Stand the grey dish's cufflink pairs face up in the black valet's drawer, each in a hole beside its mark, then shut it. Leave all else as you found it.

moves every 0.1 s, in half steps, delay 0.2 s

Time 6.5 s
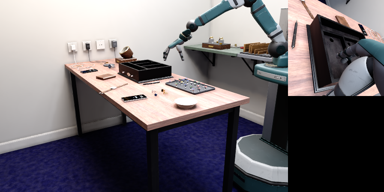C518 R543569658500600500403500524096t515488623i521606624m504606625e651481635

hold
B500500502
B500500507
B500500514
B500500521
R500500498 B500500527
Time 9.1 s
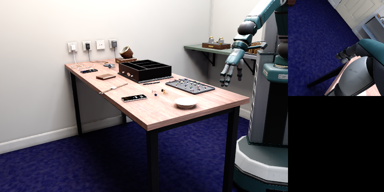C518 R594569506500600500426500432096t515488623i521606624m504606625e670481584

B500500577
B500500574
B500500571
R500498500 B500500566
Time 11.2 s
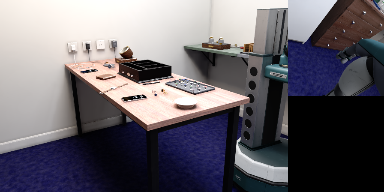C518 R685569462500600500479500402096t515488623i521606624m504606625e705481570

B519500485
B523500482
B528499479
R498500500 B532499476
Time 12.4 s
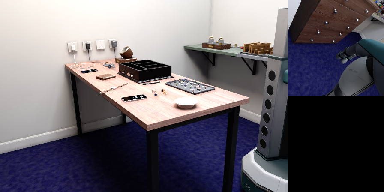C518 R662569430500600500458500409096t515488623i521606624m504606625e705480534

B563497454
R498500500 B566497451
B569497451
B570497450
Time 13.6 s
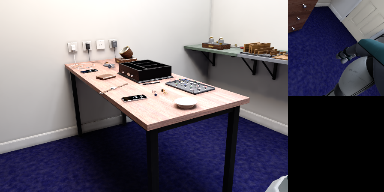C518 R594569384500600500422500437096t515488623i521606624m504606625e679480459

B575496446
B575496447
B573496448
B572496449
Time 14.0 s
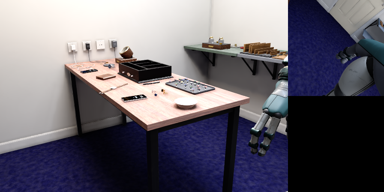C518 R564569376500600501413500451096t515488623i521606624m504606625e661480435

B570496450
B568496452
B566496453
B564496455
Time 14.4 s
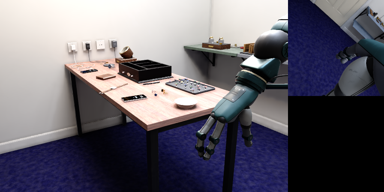C518 R536569372500600501406500465096t515488623i521606624m504606625e640480416

B561497458
B558497461
R500500500 B555497463
B552498465
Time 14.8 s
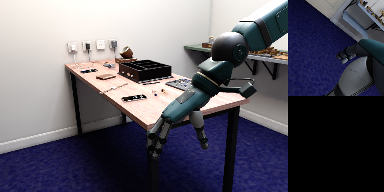C518 R511569373500600501402500478096t515488623i521606624m504606625e620480401

B548498470
B544498471
B540499474
B536499478
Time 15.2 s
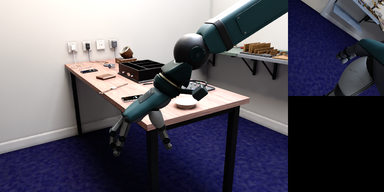C518 R490569377500600501401500490096t515488623i521606624m504606625e601481392

B532499480
B528499483
R502500498 B524499487
B519500490
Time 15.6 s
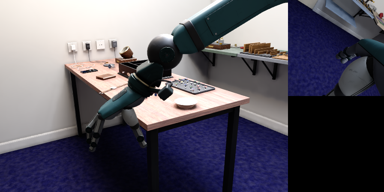C518 R477569381500600501400500498096t515488623i521606624m504606625e588481387

B515500493
B510500494
B506500496
hold
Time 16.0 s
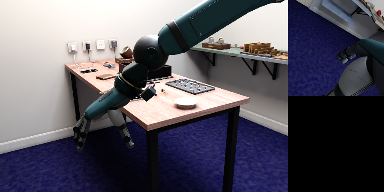C518 R470569381500600500400500500096t515488623i521606624m504606625e580480384

hold
hold
B500500500
B502500499
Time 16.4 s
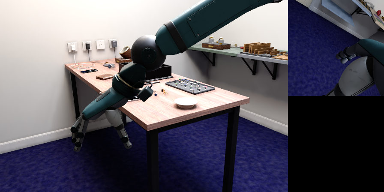C518 R469569380500600500400500501096t515488623i521606624m504606625e579480383

B506500496
B511500491
B515500489
B520500487
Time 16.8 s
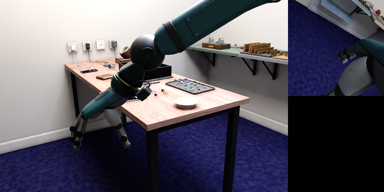C518 R468569381500600500400500502096t515488623i521606624m504606625e578480383

B524500484
B529500480
B533499476
B537499472
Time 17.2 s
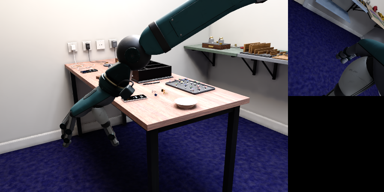C518 R460569385500600500400500507096t515488623i521606624m504606625e571480381

R498500502 B540499470
B544499467
B548499462
B552498459
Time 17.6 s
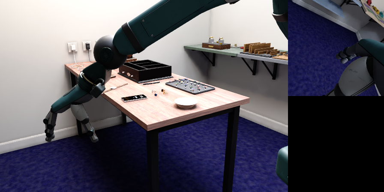C518 R446569392500600500401500515096t515488623i521606624m504606625e557480378

B555498456
B558498454
B561497452
R500500502 B564497449
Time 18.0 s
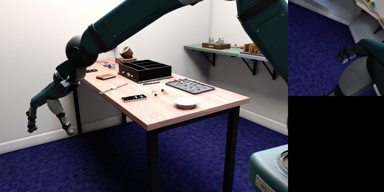C518 R428569404500600500404500528096t515488623i521606624m504606625e537481377

R500502502 B566497449
B568497448
B570496445
B572496443
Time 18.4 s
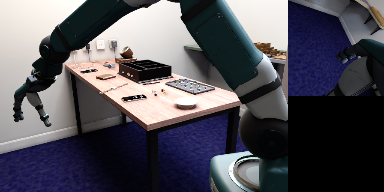C518 R409569422500600501409500542096t515488623i521606624m504606625e513480379

B573496443
B575496443
B575496441
R500500502 B575496441
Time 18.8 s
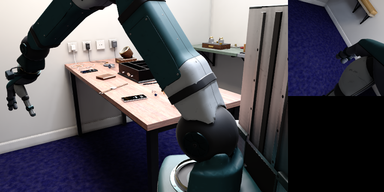C518 R390569446500600500418500557096t515488623i521606624m504606625e485480385

B576495440
B576495441
B576495442
B575496444
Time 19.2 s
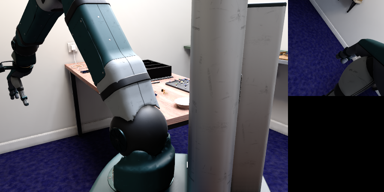C518 R376569474500600500430500571096t515488623i521606624m504606625e458480396

B574496444
B573496444
B572496444
B570496447
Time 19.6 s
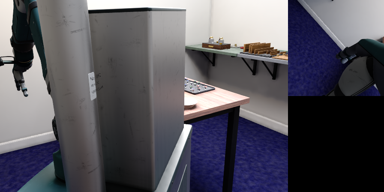C518 R366569503500600500443500582096t515488623i521606624m504606625e433480412

R500500500 B568496448
B566496450
B563497453
B561497456
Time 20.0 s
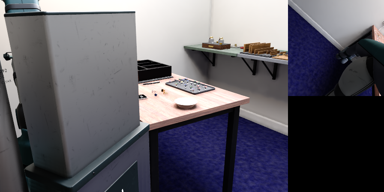C518 R363569532500600500458500591096t515488623i521606624m504606625e414480431

B558497458
B555498460
B551498463
B548498465
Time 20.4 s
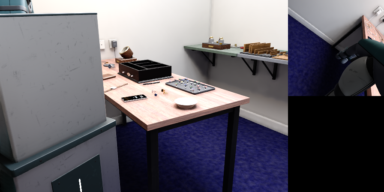C518 R363569557501600500471500596096t515488623i521606624m504606625e399480450

R500500500 B544498468
B541499472
B537499475
B533499477
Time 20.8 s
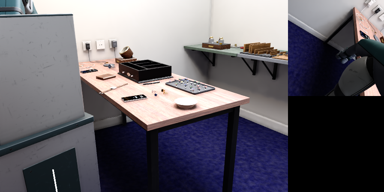C518 R366569576501600500482500598096t515488623i521606624m504606625e389480467

B528499480
B524500485
R498498498 B519500489
B515500490
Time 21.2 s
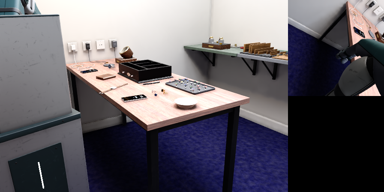C518 R369569589500600500490500599096t515488623i521606624m504606625e384481479

B510500491
B506500494
hold
hold
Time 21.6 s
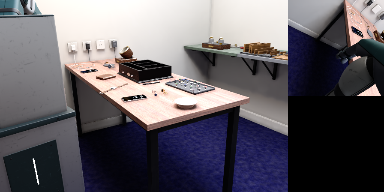C518 R369569594500600500492500600096t515488623i521606624m504606625e381480484

hold
B500500499
B502500496
B503500490
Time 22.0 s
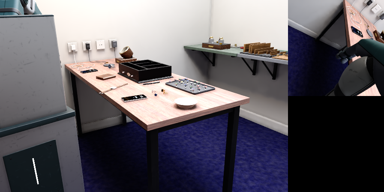C518 R369569594500600500492500600096t515488623i521606624m504606625e381480485

B505500483
B506500477
B508500472
R502500500 B510500467
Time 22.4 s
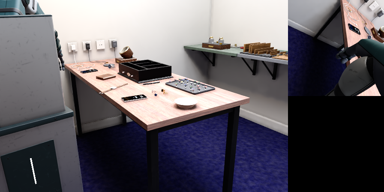C518 R374569596500600500496500600096t515488623i521606624m504606625e382480486

B512500461
B513500455
B514499450
B515499445
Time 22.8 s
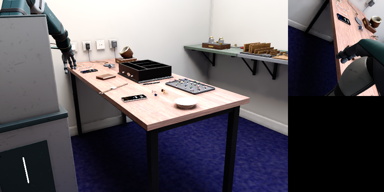C518 R390569601500600500507500600096t515488623i521606624m504606625e385480490

R502500502 B517499441
B518499437
B520499433
B521499429
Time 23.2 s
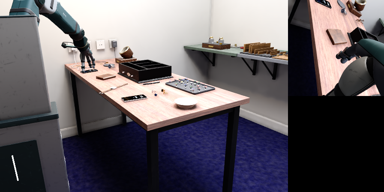C518 R416569604501600500524500597096t515488623i521606624m504606625e392480496

B521498425
B522498422
B523498421
B523498420
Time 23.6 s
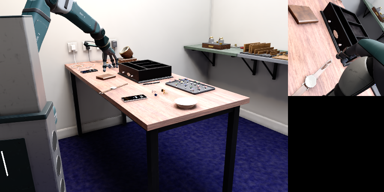C518 R450569603500600500545500590096t515488623i521606624m504606625e402481503

B523498417
R502500498 B524498415
B524498415
B525498415
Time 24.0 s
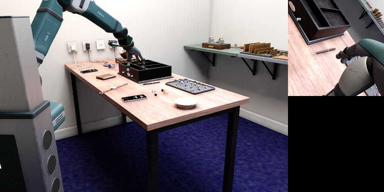C518 R486569592500600500565500576096t515488623i521606624m504606625e415481507

B524498415
B524498414
B524497415
B524497417
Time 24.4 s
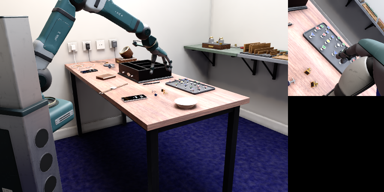C518 R519569572500600499582500557096t515488623i521606624m504606625e429480508

B523498421
B522498424
B521498424
B520498426
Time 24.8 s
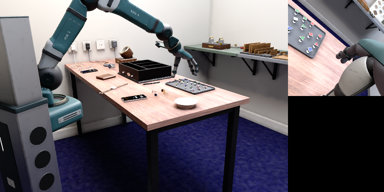C518 R546569546500600500594500535096t515488623i521606624m504606625e442480505

B520498430
B519498435
B517498440
B516498443
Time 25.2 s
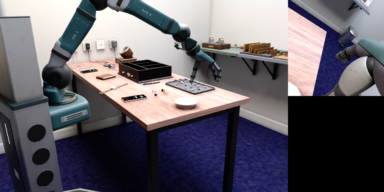C518 R563569517500600499599500513096t515488623i521606624m504606625e453480500

B515498447
R500500500 B513498453
B511498459
R500498500 B510498464
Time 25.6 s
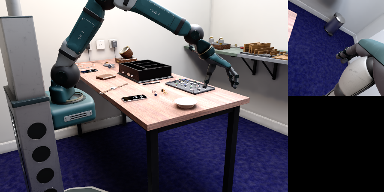C518 R572569493500600499600500497096t515488623i521606624m504606625e461480495

B509498469
R500500502 B507498475
B505498481
B503498486
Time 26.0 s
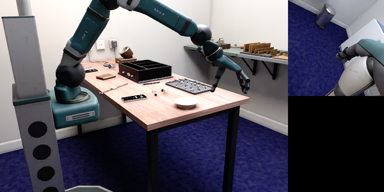C518 R575569478500600500599500486096t515488623i521606624m504606625e466481491

R500500500 B501498491
hold
hold
hold
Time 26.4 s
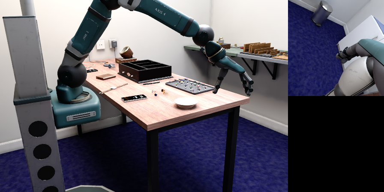C518 R576569474500600500599500483096t515488623i521606624m504606625e467480489

hold
hold
hold
hold
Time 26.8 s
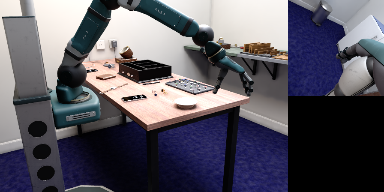C518 R576569473500600500599500483096t515488623i521606624m504606625e467480489

B500500500
Rt517509502i501507497m500503500
Rt548539497i502520490m500516497
Rt559569479i504529482m500529491
Rt538588459i505531476m500537482
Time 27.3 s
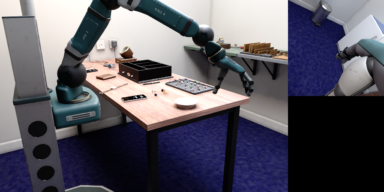C518 R576569473500600500599500483096t519489624i521607624m504607625e467480489

Rt499580455m500530481
Rt481550470m500515488
Rt482522488i500503496m500505494
Rt489506499i501499501m500494505
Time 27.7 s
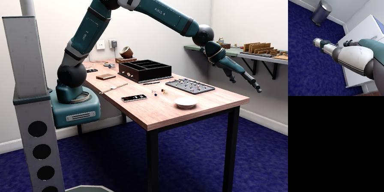C518 R576569473500600500599500483049t578579588i526639602m504646609e467480489

Rt492495509i502490509m501447522
Rt488487515i503483514m501401501
Rt480481515i502480514m501403458
Rt478484508i501484509m501443442
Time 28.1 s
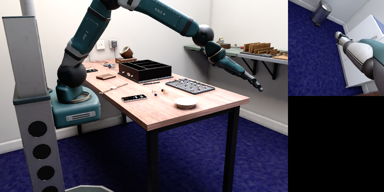C518 R576569473500600500599500483022t557600579i527637605m504636616e467480489

Rt486492503
Rt494496501i500498500m500499487
Rt499497501i500500499m500500493
R496500503i500500499m500501495
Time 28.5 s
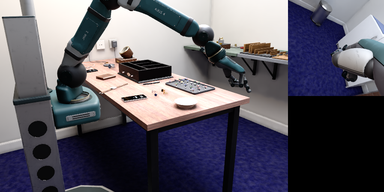C518 R576569473500600500599500483000t534581593i529611622m505539571e467480489

R482500522500496500500i501502499
R462500545500492500500t500499500i501503498
R446500564500490500500
R434502577500488502500
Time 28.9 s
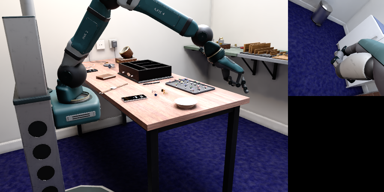C518 R574569475500600500599500484000t533579594i528607624m505540564e466480489

R430502584500484502500
R428500586500484502500
R428500586500484502500
R430502586500482502500
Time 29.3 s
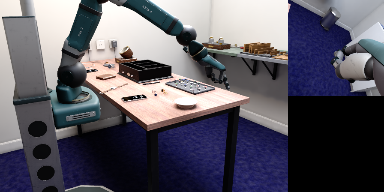C518 R561569490500600499600500493000t533578594i529607624m505540564e455474494

R430502588500480502500
R428502588500480502500
R428500588500478502500
R429500590500478502500
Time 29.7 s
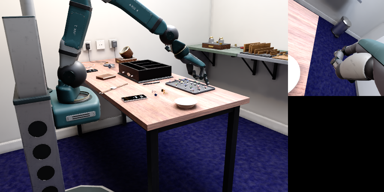C518 R546569508499600499600501507000t533578594i529607624m505540564e443470498

R429502590500476502500
R427502591500474502500
R427500591500474502500
R427500591500474502500
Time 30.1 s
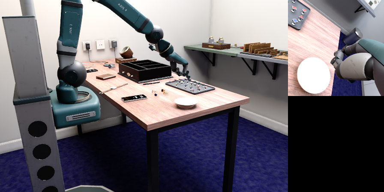C518 R531570525499600499597501523000t533578594i529607624m505540564e433468499

R427502593500472502500
R425502593500470502500
R425502593500470502500
R425500593502470502500
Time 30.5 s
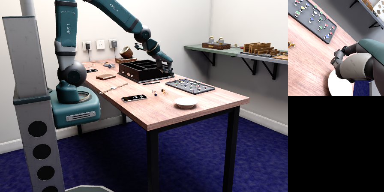C518 R516570543499600498591502542000t533578594i529607624m505540564e426467499

R425502593500470502500
R425502593500470502500
R428502595500470502500
R428502597500470502500
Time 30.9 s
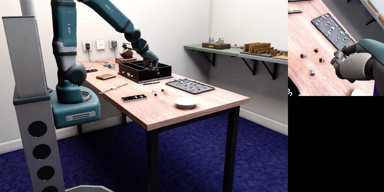C518 R501571561498600498579503561000t533578594i529607624m505540564e423467498

R429504599500470502500
R431504600500472502500
R433506600500472502500
R435506599500474502500
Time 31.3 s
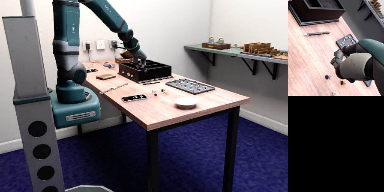C518 R487571580498600497563504577000t533578594i529607624m505540564e426467502

R435506601502476502500
R438506603502478502500
R440508602500478502500
R442510602500480500500
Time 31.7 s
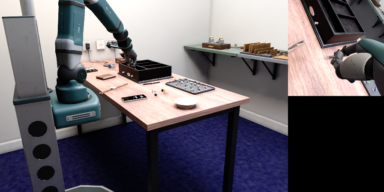C518 R474572600498600496548504588000t533578594i529607624m505540564e430469511

R446510603500482500500
R448510605500482500500
R451510606500484500500
R451512606500486502500
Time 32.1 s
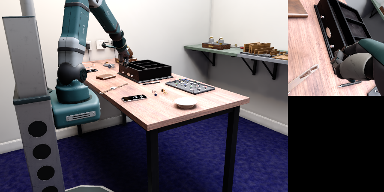C518 R463574621499600495534505594000t533578594i529607624m505540564e432473526

R453512606500488502500
R456512605500488500500
R460512602500490500500
R462512594500492500500
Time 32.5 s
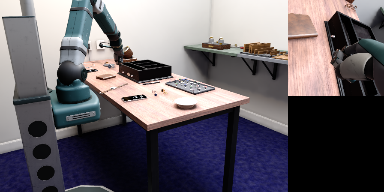C518 R453577643499600494523507597000t533578594i529607624m505540564e433481542

R470510574502494500500
R480506551502496500500
R489502527
R494500511
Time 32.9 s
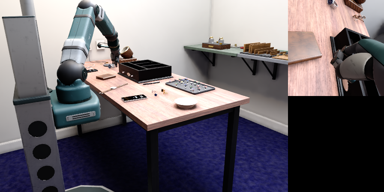C518 R446579662499600493517508598000t533578594i529607624m505540564e432492556

R498500502
hold
R500500500500500500500
hold
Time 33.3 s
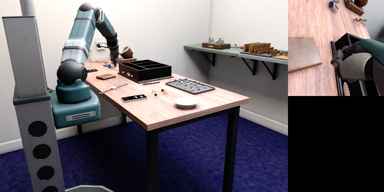C518 R444579666499600493516507598000t533578594i529607624m505540564e431494559

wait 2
R500524508
R500550518500498500500
R499564525
R499562523
